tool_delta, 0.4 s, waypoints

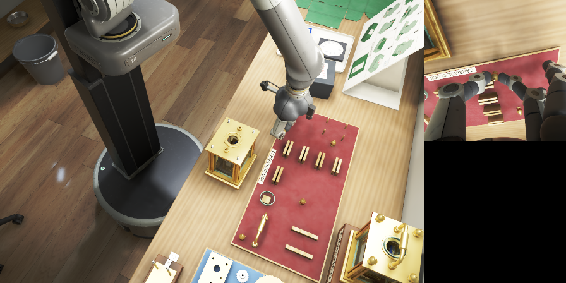R 214 825 598, 0 100 0, 64 0 77, 11, tips 0 -19 176, 30 96 176, 0 15 177, -30 99 175. Base. Camera 885, -1 83 56, 100 1 0

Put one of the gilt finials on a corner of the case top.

R500499489500500498489t500507498i500499500m500490496r500496502 B500500500
